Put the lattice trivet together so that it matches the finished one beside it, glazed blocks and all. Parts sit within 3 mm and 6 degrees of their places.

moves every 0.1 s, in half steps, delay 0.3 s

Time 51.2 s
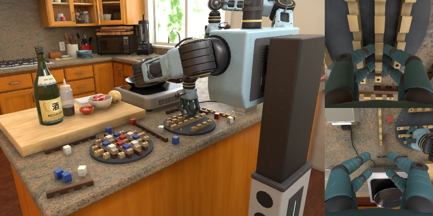C519 R561539574500600500424500436028t519478632i519522631m481522631r481478631e636494563 L528611544500600499432500573008t519512630i519488630m481487630r481512630e482548484

hold
hold
R503528492498500502500t500502499i500498499m500498499r500502499 L500502498t500492496i500513494m500513494r500485493
R508562487497498504500t500507497i500490497m500490497r500510497e516542516 L500500498t500498499i500503499m500503499r500497499
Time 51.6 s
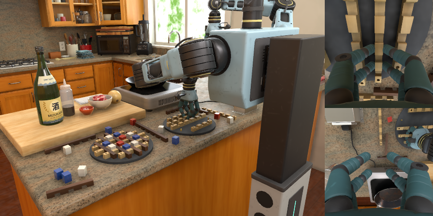C519 R561539574500600500424500436028t519478632i519522631m481522631r481478631e636494563 L528612544500600499432500573008t519512630i519488630m481487630r481512630e483549484

R513602480495498505500t500504500i500496500m500496500r500504500 L500498498t500502500i500498500m500499500r500502500
R518630474495498507500t500507498i500490497m500490497r500510497 L500494498t500504500i500497500m500497500r500504500
R519646470493498507500t500499501i500502501m500502501r500498501e532582517 L500478498t500507500i500494500m500494500r500508500
R519650468493498507500e532592515 L499460496500502500500t500508500i500493500m500492500r500509500
R519650468493498509500 L483438489500512500500t500505501m500494501r500506501
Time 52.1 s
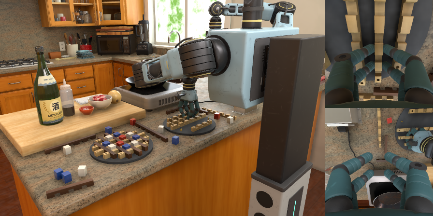C519 R562548573498600498424498435017t519483630i519516630m481516630r481484630e639500565 L528612544500600499432500573011t519513630i519486630m481486630r481513630e483549484

R521650469495498509500 L466426483500528500500i500496501
R521650469495498509500e525568498 L437434473500552500500t500501501
R519646468495498507500e514562500 L417454461500572500500
R516628474495498505500e504552503 L403470457500584500500
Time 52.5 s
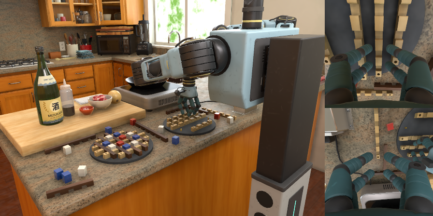C519 R565575568494600494425492434019t519482631i519517630m481517630r481483630e645514568 L528607544500600499434500575025t519521630i519480630m481479630r481521631e481546484

R511602481497498506500e500536502 L400478455498588500500
R505564491e497522504 L398480455498590500500
L400480455498590500500
L398480455500590500500
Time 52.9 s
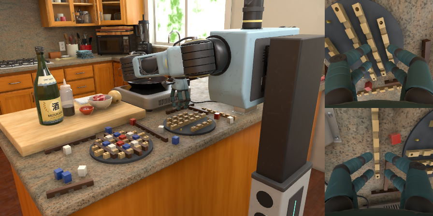C519 R568598564490599490426486434020t519482631i519518631m481518631r481482631e648525568 L517598540499600500460500591028t519522631i519478631m481478631r481522631e471541476

R501498496500500500500 L398480455500590500500
R501498496 L398480455500590500500
L402480455500588500500
L411482461500580500500
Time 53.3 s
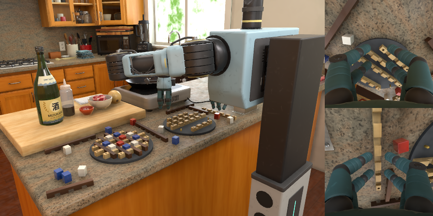C519 R569609563488599489427484434020t519482631i519518631m481518631r481482631e648528568 L497594531500600500519500598028t519522631i519478631m481478631r481522631e462537463

L424486465500568500500
L451490477500544500500
L476494486500522502500
L495498495
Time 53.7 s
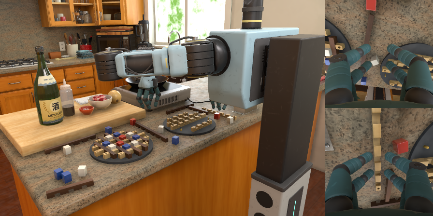C519 R569608562488599489427484434020t519482631i519518631m481518631r481482631e648528568 L480591524500600500566500575028t519522631i519478631m481478631r481522631e457534451

hold
hold
hold
hold
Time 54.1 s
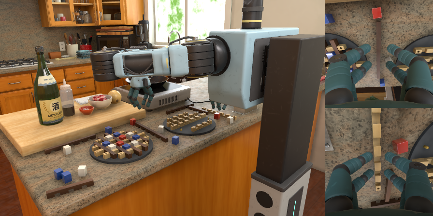C519 R569608562488599489427484434020t519482631i519518631m481518631r481482631e648528568 L473589521500600500579500561028t519522631i519478631m481478631r481522631e456534447

R499498496
L499500496
hold
hold
hold
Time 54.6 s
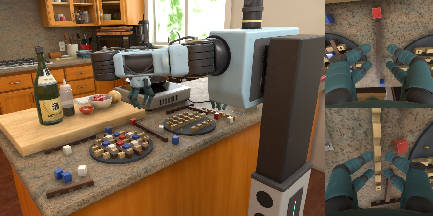C519 R569608562488599489427484434020t519482631i519518631m481518631r481482631e648528568 L474590522500600500579500561028t519522631i519478631m481478631r481522631e456534447

R500510498 L502498498
R500520498
R500526498
R502522498
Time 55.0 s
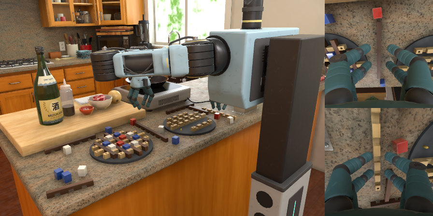C519 R569608562488599489427484434020t519482631i519518631m481518631r481482631e647528568 L473590521500600500579500561028t519522631i519478631m481478631r481522631e456534447

R502520498
R500518498502500500500
R501512496
R501506496
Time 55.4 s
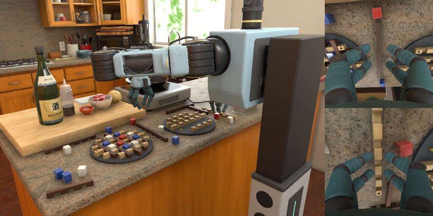C519 R569613562488599489427484434020t519482631i519518631m481518631r481482631e646529569 L474590522500600500579500561028t519522631i519478631m481478631r481522631e456534447

hold
hold
hold
Rt500504500i500496500m500496500r500504500
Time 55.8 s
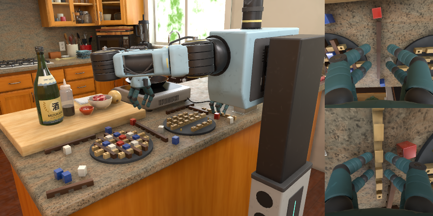C519 R569615562488599490427485433020t519482631i519518631m481518631r481482631e645529569 L474590521500600500579500561028t519522631i519478631m481478631r481522631e456534447

hold
Rt500504500
Rt500504500i500496500m500496500r500504500
Rt500504499i500494498m500494498r500506498
Rt500509496i500485494m500486494r500514494
Rt500514493i500478489m500478489r500522489
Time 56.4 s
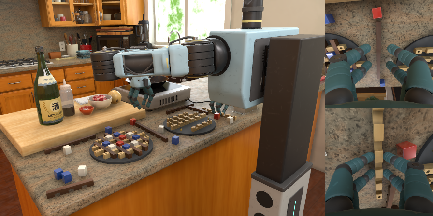C519 R569615562488599490427485433013t519485631i519515631m481515631r481485631e645529569 L474590521500600500579500561028t519522631i519478631m481478631r481522631e456534447

hold
R500494498
R500484498
R497460493500494500500
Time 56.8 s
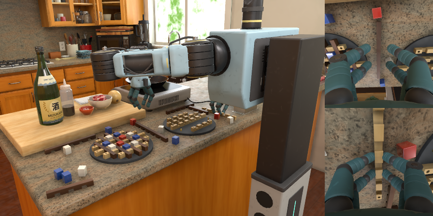C519 R569615562488599490427485433009t519488630i519513630m481512630r481487630e645529569 L474590521500600500579500561028t519522631i519478631m481478631r481522631e456534447

R488432484502482500500
R471418465504462499500
R452422444508440499500e444468526
R438436430508422499500e412462535
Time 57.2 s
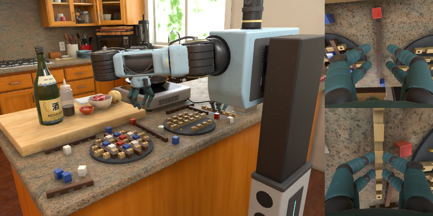C519 R569611562489599490428484432008t519488630i519512630m481512630r481488630e646529569 L474590522500600500579500561028t519522631i519478631m481478631r481522631e456534447

R432450423508414499500e392460535
R431464421506412499500e380464529
R433480419504412499500
R433496419504412499500
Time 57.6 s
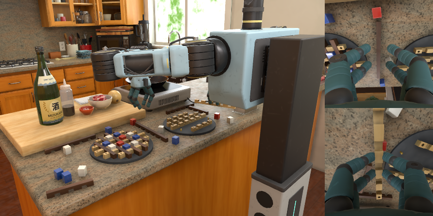C519 R560598553493599491457488410008t519488630i519512630m481512630r481488630e639524572 L474590521500600500579500561028t519522631i519478631m481478631r481522631e456534447

R433514419502412498500
R431528419500412498500
R431538421498412498500
R438544430498420500500
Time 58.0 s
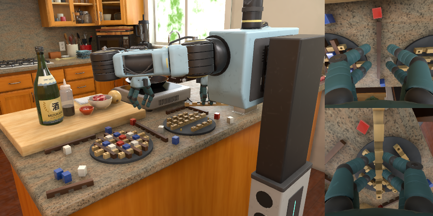C519 R548595539499600492509492401008t519488630i519512630m481512630r481488630e617519576 L474590521500600500579500561028t519522631i519478631m481478631r481522631e456534447

R452550444498438500500e407526474
R469542463498458502500
R487526480
R497510493500492502500
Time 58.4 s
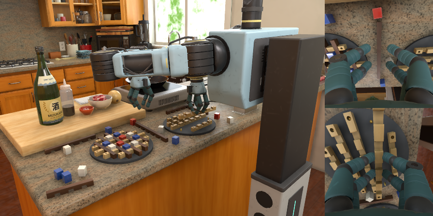C519 R537602527506600493556491418008t519488630i519512630m481512630r481488630e594521574 L473590521500600500579500561028t519522631i519478631m481478631r481522631e456534447

hold
hold
hold
hold
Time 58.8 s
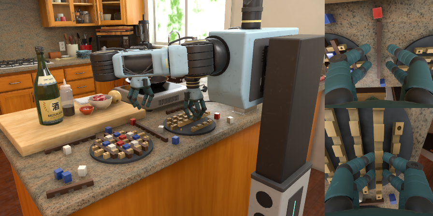C519 R533606523507600493567490426008t519488630i519512630m481512630r481488630e586524572 L473590521500600500579500561028t519522631i519478631m481478631r481522631e456534447

hold
R504500501
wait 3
R502498500
hold
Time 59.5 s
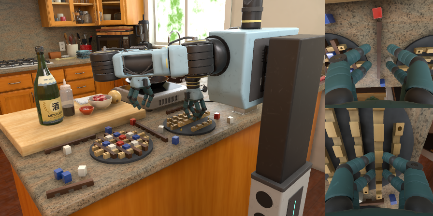C519 R534606523506600493567490426008t519488630i519512630m481512630r481488630e586524572 L473590521500600500579500561028t519522631i519478631m481478631r481522631e456534447

hold
R506500501
R508500501
R506504501500498498500
R504508501
R502512500
R502514498
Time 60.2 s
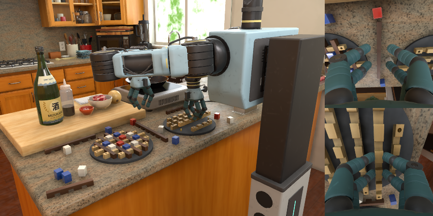C519 R534606524506600493567490426008t519488630i519512630m481512630r481488630e587524572 L473590521500600500579500561028t519522631i519478631m481478631r481522631e456534447

R502514498
R504514499
R504514501
R502512500
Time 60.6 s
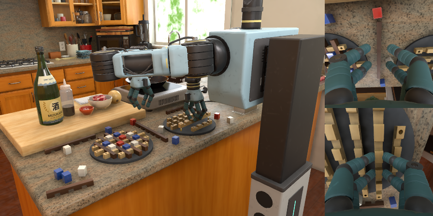C519 R534608524507599493568490427008t519488630i519512630m481512630r481488630e586525572 L473590521500600500579500561028t519522631i519478631m481478631r481522631e456534447

R502514500
R502512500
hold
R502504500
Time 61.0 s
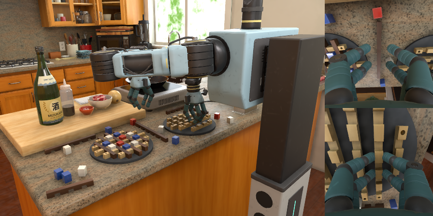C519 R534611524507599493568490427008t519488630i519512630m481512630r481488630e586526572 L473590521500600500579500561028t519522631i519478631m481478631r481522631e456534447

hold
hold
hold
R502498500t500506498i500489496m500489496r500511496
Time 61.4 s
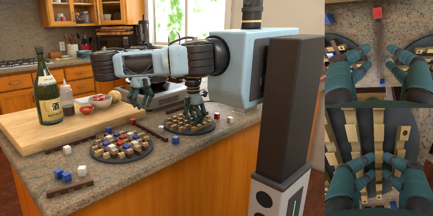C519 R534612524507599493567490427008t519488630i519512630m481512630r481488630e585527572 L473590521500600500579500561028t519522631i519478631m481478631r481522631e456534447

Rt500499500i500499500m500499500r500499500
R502496500t500498500i500502500m500502500r500498500
R502492500t500496500i500504500m500504500r500496500
R502478498t500493500i500507500m500507500r500493500
R502460502i500507500m500508500
R502444527500500502500m500505500
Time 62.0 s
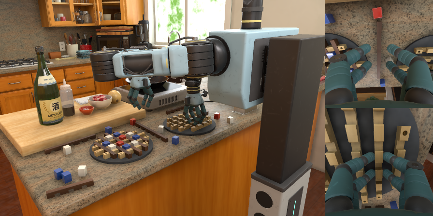C519 R534612524507599493567490427012t519486630i519515631m481514631r481486630e585527572 L473590521500600500579500561028t519522631i519478631m481478631r481522631e456534447

R500438557502502502500t500498500
R498456599504502503500t500498501r500498501
R497482633504502503500m500501501
R496502653503502505500
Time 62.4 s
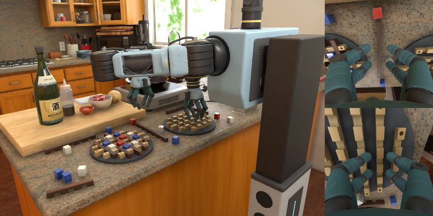C519 R534605526506600493567490427026t519479630i519521631m481521631r481479631e587524572 L473590521500600500579500561028t519522631i519478631m481478631r481522631e456534447

R494510661505502505500e549504511
R494512663507502505500
R494512661507502505500
R494512661507502505500
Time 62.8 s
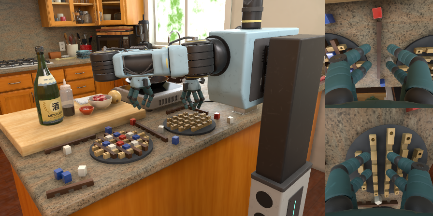C519 R533601546505600494567492426028t519478631i519522631m481522631r481478631e598522575 L473590521500600500579500561028t519522631i519478631m481478631r481522631e456534447

R495516657507502505500
R497524633
R497530601506502503500
R500524557
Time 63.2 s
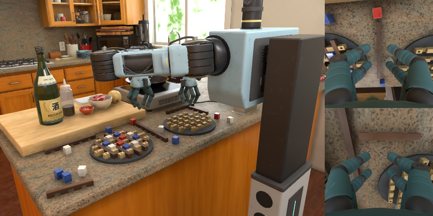C519 R532604577502600497566496425028t519478631i519522631m481522631r481478631e604524577 L473590521500600500579500561028t519522631i519478631m481478631r481522631e456534447

hold
hold
R500500498
hold
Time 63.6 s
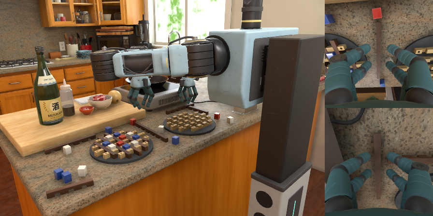C519 R532608594500600498565498424028t519478631i519522631m481522631r481478631e602528576 L473590522500600500579500561028t519522631i519478631m481478631r481522631e456534447

R497500495
R481504481502500500500
R459506462
R443510445502498500500
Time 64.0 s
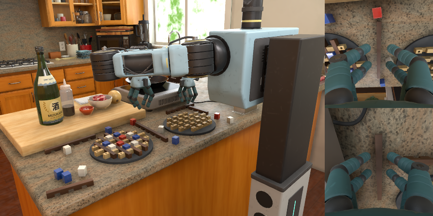C519 R532608594500600499565499424028t519478631i519522631m481522631r481478631e602528576 L474590521500600500579500561028t519522631i519478631m481478631r481522631e456534447

R434512440
R436514440
R443514447
R461520462
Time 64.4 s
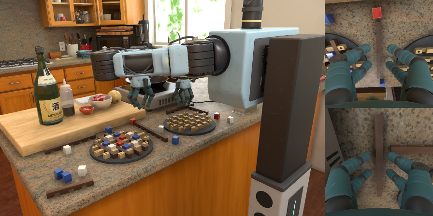C519 R524610588500600500565500424028t519478631i519522631m481522631r481478631e597529575 L474590521500600500579500561028t519522631i519478631m481478631r481522631e456534447

R479524477e468512487
R494518489502500502500
R499508496
hold
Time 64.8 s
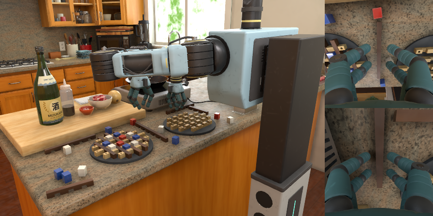C519 R515613580501600500566500425028t519478631i519522631m481522631r481478631e587531572 L473590521500600500579500561028t519522631i519478631m481478631r481522631e456534447

hold
Rt500506500i500495501m500494500r500506500
Rt500511500i500490501
Rt500506500m500494500r500506500
Rt500506500i500494500m500494500r500506500
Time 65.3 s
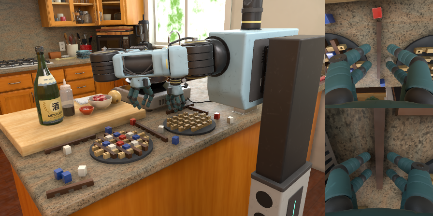C519 R514615579500600501566501425028t519478631i519522631m481522631r481478631e586532572 L473590521500600500579500561028t519522631i519478631m481478631r481522631e456534447

Rt500502499i500497499m500497499r500504499
Rt500508497i500489495m500489496r500511496
R502498498t500513495i500481491m500483492r500518492
R502488498t500512495i500481491m500483492r500517492
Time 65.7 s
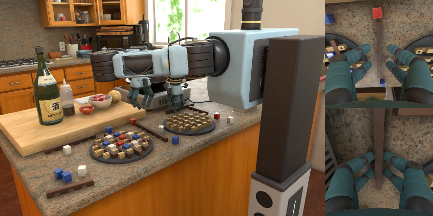C519 R514615579500600501566501425012t519486631i519514632m481516631r481484631e586532572 L473590521500600500579500561028t519522631i519478631m481478631r481522631e456534447

R505474497500498500500r500515493
R510446487500488500500t500510495i500483492m500485493
R519422470500474500500t500510496m500486494r500513494
R531418444500450500500i500484493
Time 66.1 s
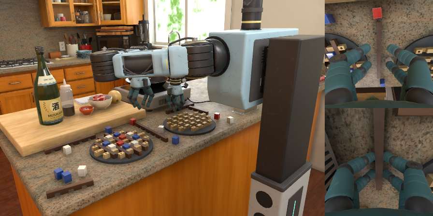C519 R514615579500600501566501425008t519488631i519513631m481513630r481488630e586531572 L473590521500600500579500561028t519522631i519478631m481478631r481522631e456534447

R546426422500430498500i500482491m500485493r500515493
R552442407498416498500
R557454403498410498500
R555472401498408498500
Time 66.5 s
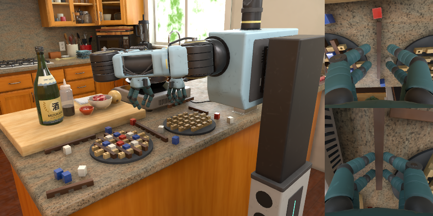C519 R516604575499600501575501434008t519488630i519513631m481513630r481488630e590525573 L473590521500600500579500561028t519522631i519478631m481478631r481522631e456534447

R557488401498408498500e522482503
R555504401498408500500e514492502
R557518399498408500500t500511495
R557532399498408500500
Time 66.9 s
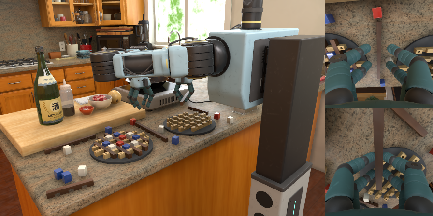C519 R525595559499600501598501480008t519488631i519512631m481513630r481488630e598520575 L473590521500600500579500561028t519522631i519478631m481478631r481522631e456534447

R555540403498412500500
R546548420498428500500
R535548440500446500500t500512495i500481491m500484492r500516492
R519534464500468500500m500483492
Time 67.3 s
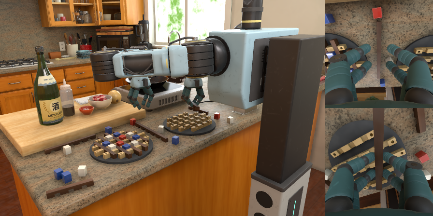C519 R534597542499600500594501535008t519488630i519513631m481513630r481488630e600519575 L473590521500600500579500561028t519522631i519478631m481478631r481522631e456534447

R511516483r500517492
hold
Ri500480490
hold
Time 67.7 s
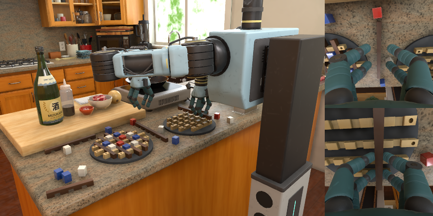C519 R541605531499600500575501566008t519488630i519513631m481512630r481488630e597523575 L473590521500600500579500561028t519522631i519478631m481478631r481522631e456534447

R502500498
R503504496
R505508497
R505510497
R504512499
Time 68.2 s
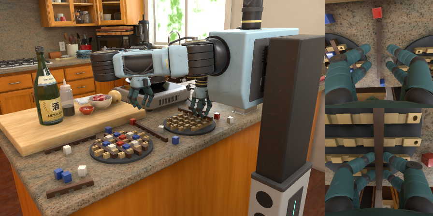C519 R541606530499600500574501567008t519488630i519513631m481512630r481488630e597523575 L473590521500600500579500561028t519522631i519478631m481478631r481522631e456534447

R502514498
R502514498
R502514498
R502512498502500500500
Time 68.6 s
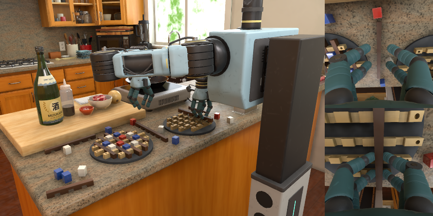C519 R541608530499600499574501567008t519488630i519513631m481512630r481488630e597524575 L473590521500600500579500561028t519522631i519478631m481478631r481522631e456534447

R502512498
R502512498
R502514498
R502512500
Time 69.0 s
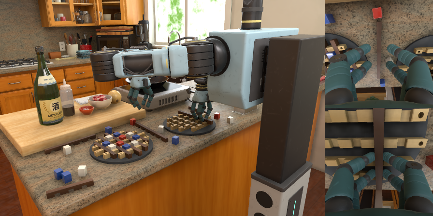C519 R541610530499600500574501567008t519488630i519513631m481512630r481488630e596526575 L473590521500600500579500561028t519522631i519478631m481478631r481522631e456534447

R502508500
hold
hold
hold
